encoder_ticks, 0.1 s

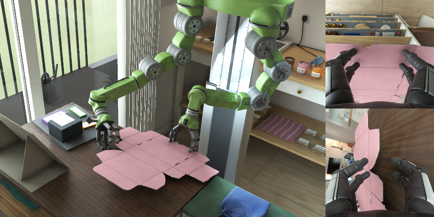R joints 22 15 46 16 91 -91 84, 655 -190 928, 45 76 -47, 15 -58 -80, 49, tips 18 -33 146, 18 32 146, -18 35 146, -18 -32 146. L joints -41 -41 53 90 18 -104 -18, 378 23 882, 37 0 -93, 0 100 0, 100, tips 18 58 147, 18 -58 147, -18 -58 147, -18 58 147. Torso joints 779. Base. Camera 1646 827 1968, -69 -51 -51, -62 79 5
2294,2216,2572,2228,3084,1017,3001,49,18,-33,146,18,32,146,-18,35,146,-18,-32,146,1586,1585,2655,3077,2258,864,1842,100,18,58,147,18,-58,147,-18,-58,147,-18,58,147,779,0,0,2048

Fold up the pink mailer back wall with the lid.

2251,2211,2572,2235,3073,1062,3003,50,18,-33,146,18,33,146,-18,38,147,-18,-33,146,1586,1585,2655,3076,2258,864,1842,101,18,58,147,18,-58,147,-18,-58,147,-18,58,147,778,0,0,2048
